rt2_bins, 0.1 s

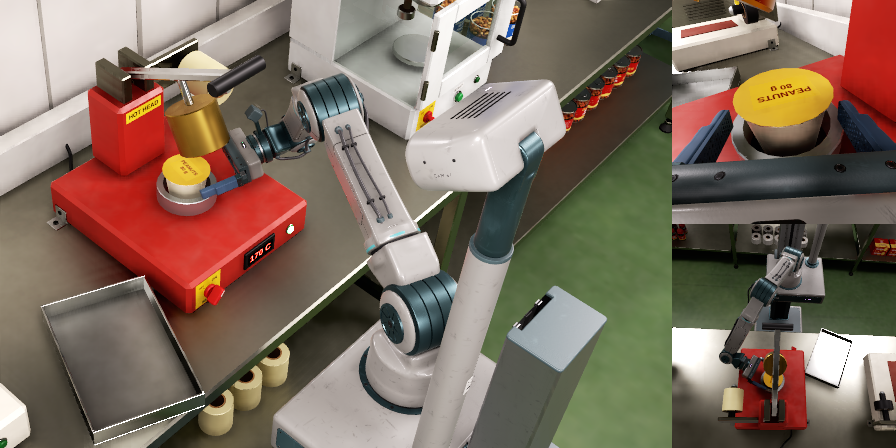R 661 -98 138, 40 89 -23, 91 -41 -1, 104. Camera -398 957 1500, 40 -59 -70, -76 -64 10

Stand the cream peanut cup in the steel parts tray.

0 131 133 128 128 128 128 25
